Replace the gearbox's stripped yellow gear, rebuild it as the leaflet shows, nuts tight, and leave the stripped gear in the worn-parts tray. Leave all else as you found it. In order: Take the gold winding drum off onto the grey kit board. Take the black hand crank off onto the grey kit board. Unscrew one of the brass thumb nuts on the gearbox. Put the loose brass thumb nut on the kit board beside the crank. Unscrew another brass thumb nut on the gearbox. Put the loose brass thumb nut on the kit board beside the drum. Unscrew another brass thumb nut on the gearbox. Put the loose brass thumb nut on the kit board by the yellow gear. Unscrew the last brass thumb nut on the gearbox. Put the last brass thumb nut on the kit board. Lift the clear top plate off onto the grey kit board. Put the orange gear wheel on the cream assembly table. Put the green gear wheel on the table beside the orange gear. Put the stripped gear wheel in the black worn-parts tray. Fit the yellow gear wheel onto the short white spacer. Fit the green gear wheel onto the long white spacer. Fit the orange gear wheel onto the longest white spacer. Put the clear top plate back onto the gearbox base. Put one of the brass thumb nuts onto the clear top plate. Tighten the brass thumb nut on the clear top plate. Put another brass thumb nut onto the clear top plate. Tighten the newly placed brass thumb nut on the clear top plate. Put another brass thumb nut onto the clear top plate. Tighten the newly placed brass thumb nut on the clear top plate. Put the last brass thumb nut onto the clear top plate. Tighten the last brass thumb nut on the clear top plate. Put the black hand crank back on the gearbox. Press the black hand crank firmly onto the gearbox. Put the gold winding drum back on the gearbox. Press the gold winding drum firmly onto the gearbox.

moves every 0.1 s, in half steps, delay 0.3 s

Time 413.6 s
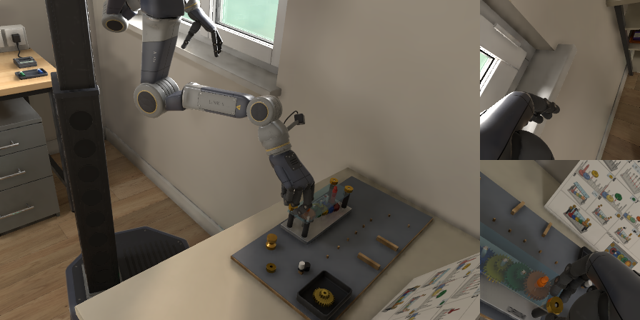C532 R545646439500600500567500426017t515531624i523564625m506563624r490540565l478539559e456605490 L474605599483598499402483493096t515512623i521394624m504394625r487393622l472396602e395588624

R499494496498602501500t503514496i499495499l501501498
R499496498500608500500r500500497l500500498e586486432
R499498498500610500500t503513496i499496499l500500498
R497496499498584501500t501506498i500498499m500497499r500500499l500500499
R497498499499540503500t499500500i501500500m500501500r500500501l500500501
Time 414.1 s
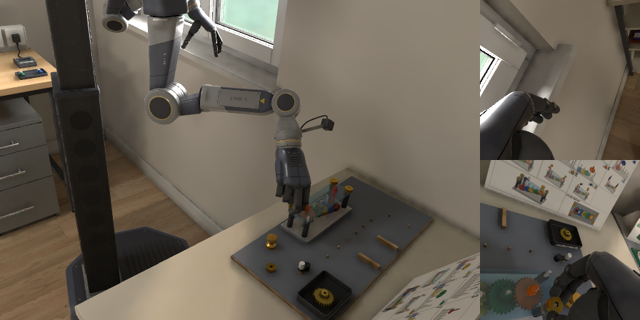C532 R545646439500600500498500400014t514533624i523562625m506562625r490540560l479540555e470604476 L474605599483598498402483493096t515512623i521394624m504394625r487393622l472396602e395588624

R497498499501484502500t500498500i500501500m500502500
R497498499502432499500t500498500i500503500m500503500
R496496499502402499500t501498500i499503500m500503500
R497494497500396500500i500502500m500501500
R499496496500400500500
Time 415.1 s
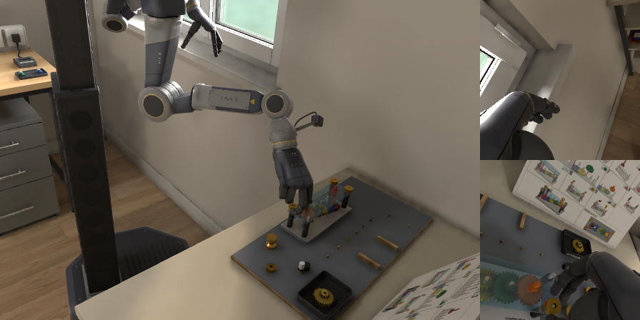C532 R545646439499600501555501416022t514528624i524565625m506565625r490540561l479540555e457606488 L474605599483598499402483493096t515512623i521394624m504394625r487393622l472396602e395588624

Rm500501501r500500502l500500502
Rt501503500i500498500m500499501r500500503l500500503
R500500500i500499500m500499500l500500502
R500498500500502500500t501508498i500497499m500497498r500501500l501500500
R500498500t500501500i500499500m500499500r500500501l501500500
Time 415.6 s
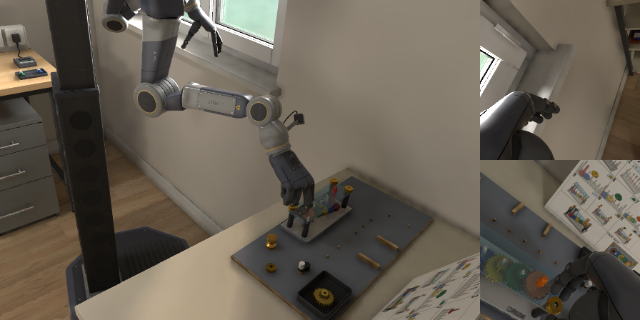C532 R545646439500600500568500427023t515528624i524566625m506566625r490540564l478539559e456605490 L474605599483598499402483493096t515512623i521394624m504394625r487393622l472396602e395588624

R500498500500504500500t500505499i500499500m500498500r500500499
R499498498500530500500t501509497i499497499m500496499r500500497l500500498
R499498496501564502500t501512496i499496499m500495498
R500496494500586500500t502512496i499495499m500495498r500500497l501500497
R501496496500600500500r500500497l501500498e563494432
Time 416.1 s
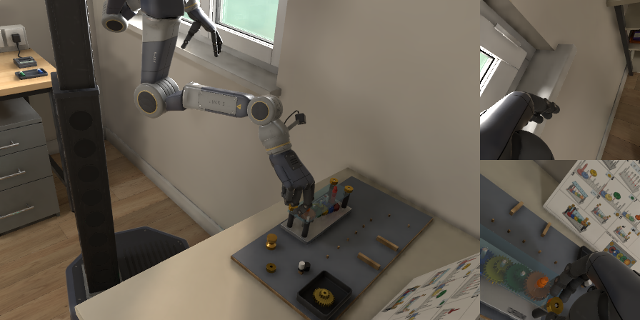C532 R545646439500600500560500420017t515531624i523563625m506563625r490540565l479539559e456605489 L474605599483598499402483493096t515512623i521394624m504394625r487393622l472396602e395588624

R499496498500608500500t502512497l501501498
R499496498498610501500m499495498r500500497l500500498
R499496498498592501500t501507498i500497499m500497499r500500499l500500499
R497498499500550500500t500501500i500499500m500499500r500500501l500499501
R497500499502498499500t500499500i500501500m501501500
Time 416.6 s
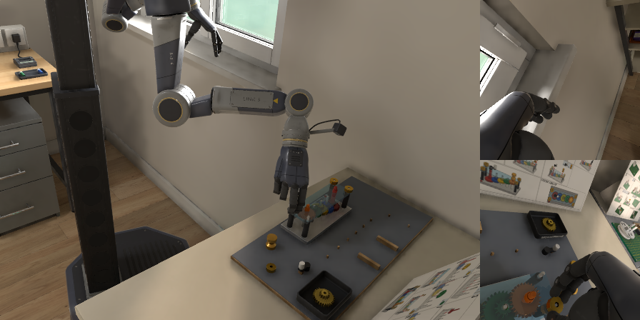C532 R545646439500600500472500404015t514532624i523562625m506562624r490540560l479540555e475603473 L474605599483598499402483493096t515512623i521394624m504394625r487393622l472396602e394588624

R497498499503442501500t501498500i500502500m500502500
R496496499501406502500
R496496499500396500500
R497496497499398498500
R499498496499406498500
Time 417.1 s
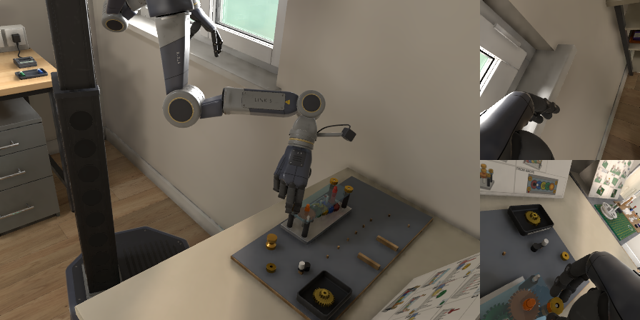C532 R545646439500600501490501400019t514529624i523563625m506564625r491540561l479539556e470604476 L474605599483598499402483493096t515512623i521394624m504394625r487393622l472396602e394588624

R499500498499414498500t501500501i500501501m500500501r500500502l500500502
R499502498499438498500t501502500i500501500r500500505l500500504
R497504499499474498500t501507499i500498500m500498500r500500503l500500502
R496504501t501512497i500495499m500495498r499501499l500501498
R498502501500502500500t501514496i499495498m500494497r500500497l501500497
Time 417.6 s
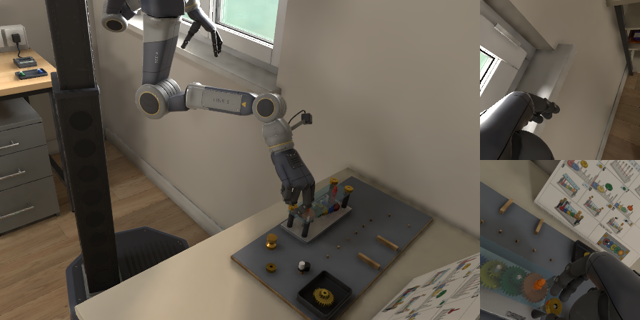C532 R545646439500600500566500425021t515529625i523565625m506565626r491540563l479539558e456605489 L474605599483598498402483493096t515512623i521394624m504394625r487393622l472396602e395588624

R499500498500524500500r500500497l501501497
R501498496500558500500t501513496i499495498m499494498r500500497l501501498
R500496494500580500500l500500498
R500496494500594500500i500495499r500500497l500500498e555496435
R499496496500604500500l500500498
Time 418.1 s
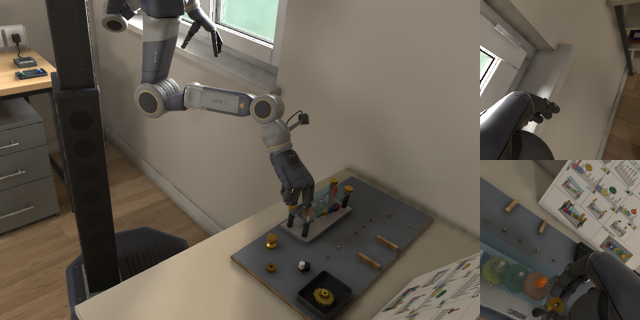C532 R545646439500600500551501414015t515533624i523562624m506563624r490540561l479540555e458605487 L474605599483598498402483493096t515512623i521394624m504394625r487393622l472396602e395588624

R497496497498610501500r500501497l500501498
R497498499498604501500t502510497i499497499m500497498r500501499
R497498499498564501500t500503500i499499500m500499500r500500501l500500501
R497500499500514500500t500499500i500501500m500501500
R497498499500458500500t500498500i500502500m500502500
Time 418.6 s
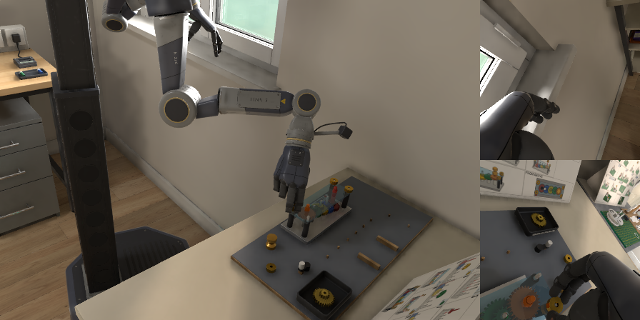C532 R545646439500600500460500408014t515532624i524562624m506562624r490541558l479541552e478602472 L474605599483598499402483493096t515512623i521394624m504394625r487393622l472396602e394588624

R496498499501414502500t501498500i500502500
R497496497500398500500
R499494496500396500500i500499500
R499498498500404500500t500501499i500499500
R498504501499412498500t499501499
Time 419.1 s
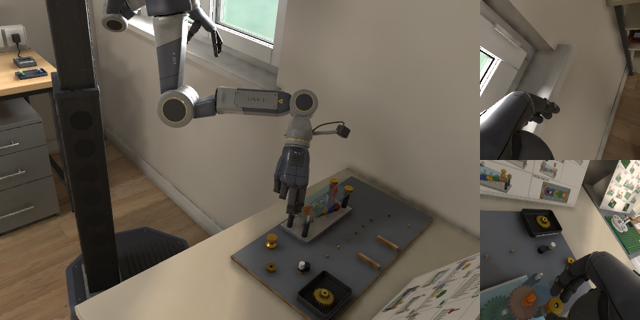C532 R545646438500600501504501400020t515529624i523564625m506564624r491540559l479540554e466605478 L474605599483598499402483493096t515512623i521394624m504394625r487393622l472396602e394588624

R498504501499428498500
R499500498499462498500
R499500498
Rt500501500
hold
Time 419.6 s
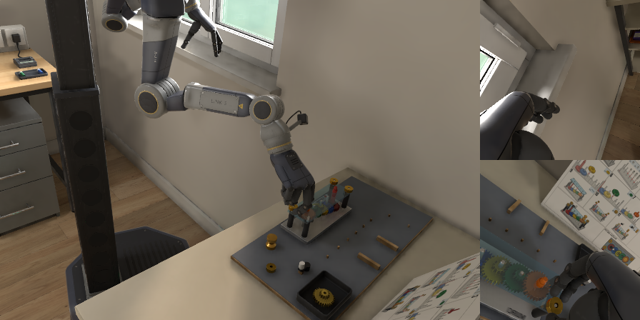C532 R545646439499600500568500427020t514529624i523563625m506564624r491540559l479540554e456605489 L474605599483598499402483493096t515512623i521394624m504394625r487393622l472396602e394588624

Rt501499501i500502501m501501501r500500507l500499506
Rt501504500i500500501m501499500r500500506l500499505
R498500501500502500500t501509498i500497499m500497499r499501502l500500502
Rt501514496i499493498m500493498r499500497l501501498
R497500499500514500500t501513496r500500497
R499498496500546500500i499495499r500500497l501501498
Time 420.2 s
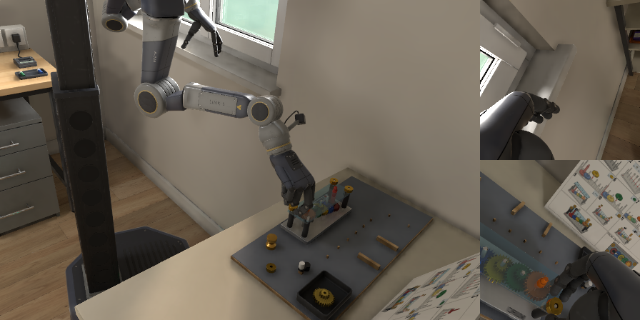C532 R545646439500600500568500427020t515529624i524564626m506564625r491540565l478539558e456605489 L474605599483598498402483493096t515512623i521394624m504394625r487393622l472396602e394588624

R501496496500572500500i499494499r500500497l500500498
R501496496500588500500m499495498l500500498
R499496496499598498500t502512497r500501497l500500498e568494428
R497496499500604500500
R497496499500608500500t503512497l500500498
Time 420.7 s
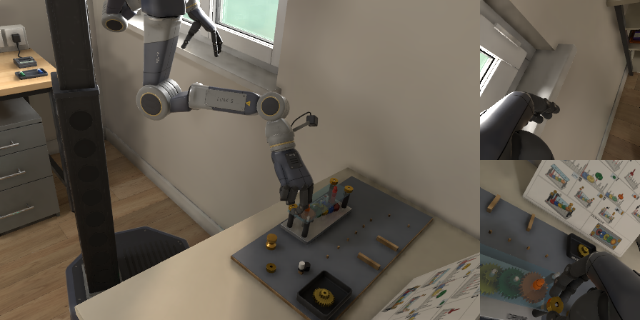C532 R545646439500600501534501406015t514532623i523561625m506562625r490541560l479540555e462605482 L474605599483598498402483493096t515512623i521394624m504394625r487393622l472396602e394588624

R498498501501580502500t501506498i500498499m500498499r500499500l500500499
R497500499501534502500t500500499i500501500m500501500r500499501l500500501
R497498499501478502500t500498500i500502500m500502500
R496496501502426499500t500498500i500503500m500503500
R496496501502400499500
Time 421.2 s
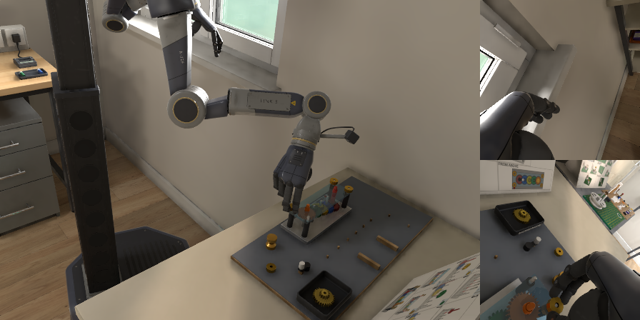C532 R545646439500600499453500412015t514531624i524561625m505562624r490541558l478541552e480601470 L475605599483598499402483493096t515512623i521394624m504394625r487393622l472396602e395588624

R497496499500396500500
R499498498500400500500i500502500r500500502l500500501
R499500498499408498500
R499500496499418498500t501502501i500498500m501499501r500500507l501498506
R497502499497448499500t502501500i500499500m501501500
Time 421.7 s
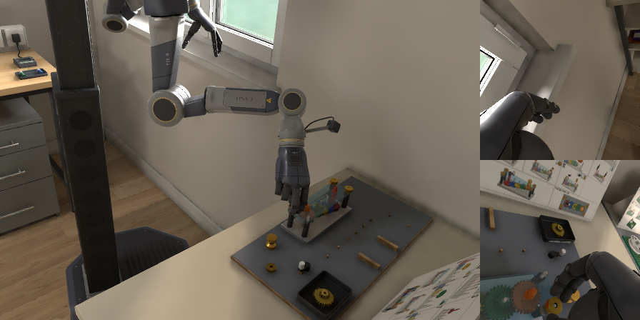C532 R545646439499600501525501403020t514529624i524564625m505565624r490540559l478541554e460606483 L474605599483598499402483493096t515512623i521394624m504394625r487393622l472396602e395588624

R498502501t502506499i500497500m500499500r500500503l501499502
R498502501t502511497i499496499m500496499r500500497l500500498
R497502499501506497500t501512496i499495498m500495498r500500497l501500497
R499500498502534499500t501513496i499495498m500495498r500500497l501500497
R501498496501564502500t501512497i499495499r500500497
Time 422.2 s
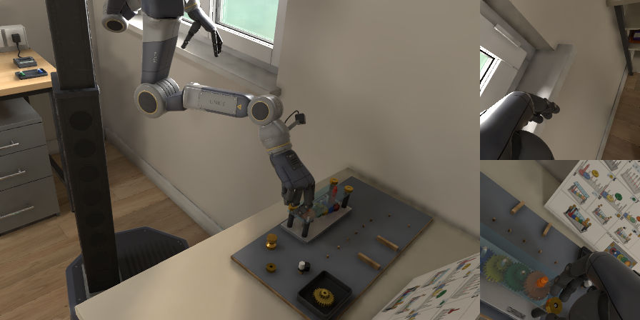C532 R545646439500600500568500427018t515530624i524563625m506564624r490540565l479539559e456605489 L474605599483598498402483493096t515512623i521394624m504394625r487393622l472396602e395588624

R501496496500582500500i499494499l500500498
R499494496499596498500m500496499r500500497l500500498e558494432
R499496496498604501500t503512497l500501498
R499498498498606501500i499494498m500495498r500501497l500501498
R498498501500594500500t502509498i500496499m500497499r500500499l500500499
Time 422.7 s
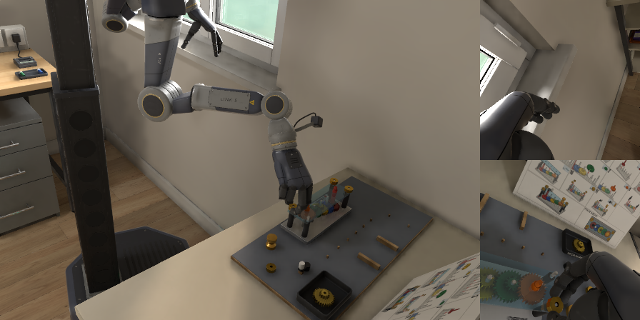C532 R545646439500600501523501403015t514532624i523562625m506562624r490540560l479539555e464605479 L474605599483598498402483493096t515512623i521394624m504394625r487393622l472396602e395588624

R497498499501554502500t500502500i500499500m500499500r500500501l500499501
R497500499501502502500t500499500i500501500m500501500
R497500499503446501500t500498500i500503500m500503500
R496498501502410499500
R497494499500400500500i500502500
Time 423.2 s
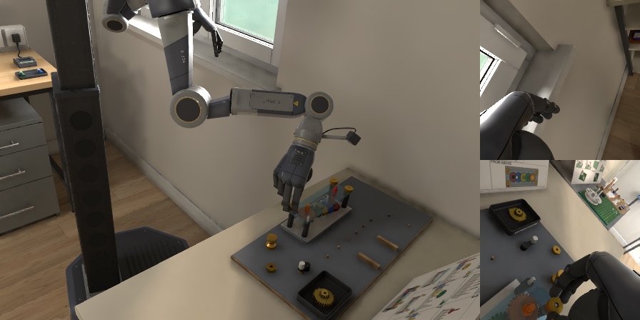C532 R545646439500600499453499412016t513531624i524561625m506562624r491540559l479539553e479601470 L475605599483598499402483493096t515512623i521394624m504394625r487393622l472396602e394588624

R499494496500400500500m500499500
R499500498499406498500t501499500i500501500m500500501r500500502l500500501
R498504501499412498500m500500501
R498504501499432498500m500501500l500500501
R497500499499466498500r500500502l501500502
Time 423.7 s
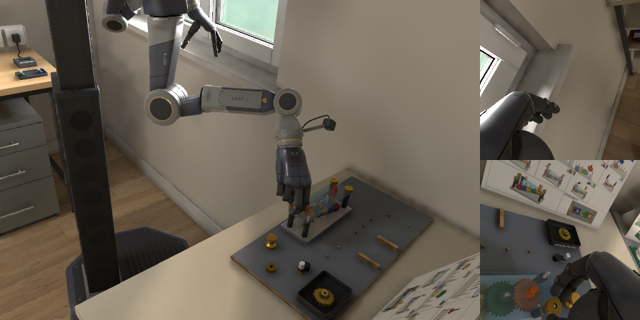C532 R545646438499600501534501406020t513529624i524564625m506564624r491540559l479539554e459606484 L474605599483598499402483493096t515512623i521394624m504394625r487393622l472396602e395588624

R497500499i500501500m500501500
R498500501499500498500t501499500r500500502
Rr500500502l500500502
Rm500501500
Rt500504500i500496500m500496500r499500503l500500503
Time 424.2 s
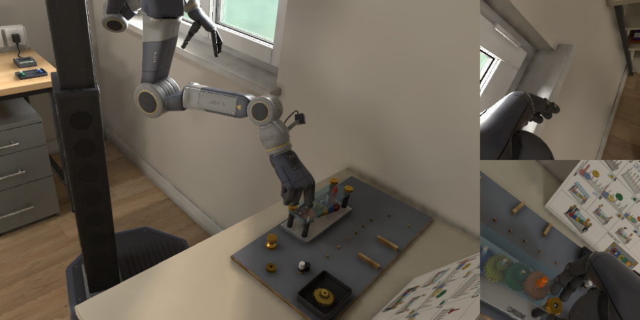C532 R545646439500600500568500427022t514528624i524566625m506565625r491540563l479539556e456605490 L474605599483598499402483493096t515512623i521394624m504394625r487393622l472396602e395588624

R499500498
R499500498500502500500t500502500i500499500m500499500
Rt500504499i500499500m500499500r500500499l500501500
R499500498500518500500t501510497i499497499m500497498r500500497l500500498
R499498498503550501500t501514496i499495499m500494498l501500497
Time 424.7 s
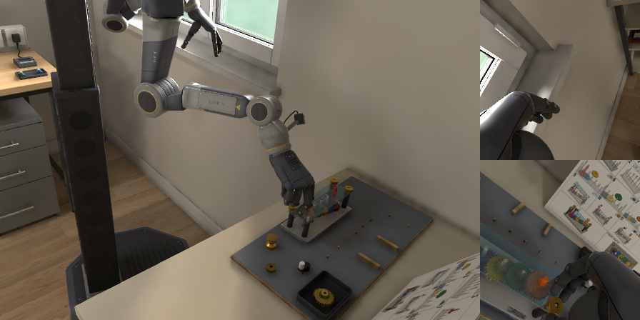C532 R545646439500600500568500427018t515530624i524563625m506563625r490540566l479539560e456605490 L474605599483598499402483493096t515512623i521394624m504394625r487393622l472396602e395588624

R499496496502574499500r500500497l501500497
R501496496498590501500i499495498r500500497l501501497e546496434
R499494496498600501500t502513496i499494498m499494498r500500497
R499496496498604501500r500500497l500500498
R497498499500606500500t503512497i500496499l500500498
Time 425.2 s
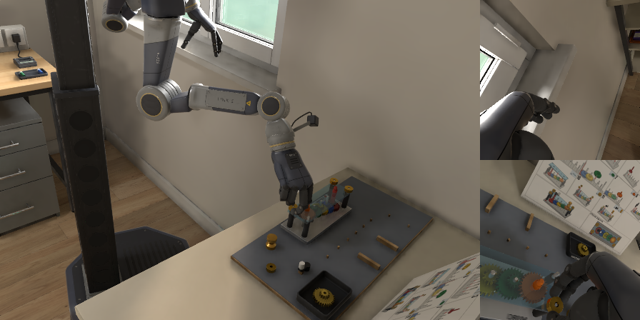C532 R545646439500600501532501405015t514532624i523562625m507562625r490540563l479539557e462605481 L474605599483598498402483493096t515512623i521394624m504394625r487393622l472396602e395588624

R498496501500576500500t501505499i500498500m500498500r500500499l500500499
R497498499t500499500i500501500m501501500r500500501l500500501
R497500499501474502500t500498500i499502500m501502500
R497498499500424500500t500498500i500503500m500503500
R496496499502402499500i500502500m500502500r500500501
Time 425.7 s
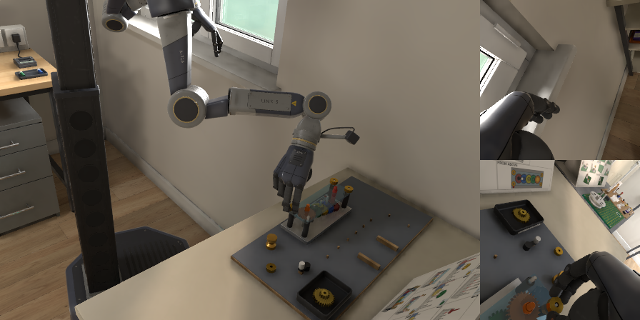C532 R545646439500600499453500412015t514532624i524562625m506562625r490540560l479540554e480601470 L475605599483598499402483493096t515512623i521394624m504394625r487393622l472396602e394588624

R496494499500398500500i500500499
R499496498500402500500i500499500
R499500498499410498500
R499502496499420498500t501503500i500500501m500497500r500500505l500500504
R497502499499450498500i500501501m500499500
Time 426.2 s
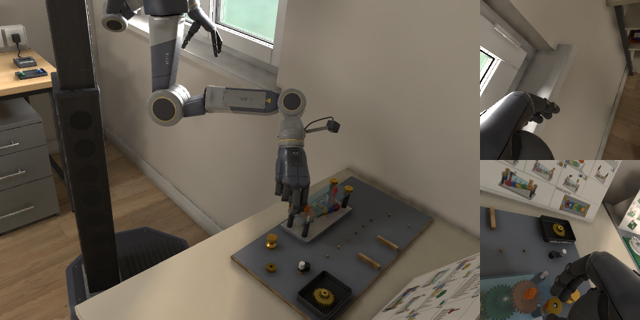C532 R545646439499600501526501404020t514529624i523564624m506565625r490540561l479539555e460605483 L474605599483598499402483493096t515512623i521394624m504394625r487393622l472396602e394588624

R498502501t502508498i500499499m500497499r500501502l500500502
R498502501499498498500t502513496i499496498m499496498r500500497l501500497
R497502499499504498500t502514496i499495498m499495498r500500497l501501497
R499500498500534500500m500495498r500500497
R501498496501566502500t501512497r500500497l500501498
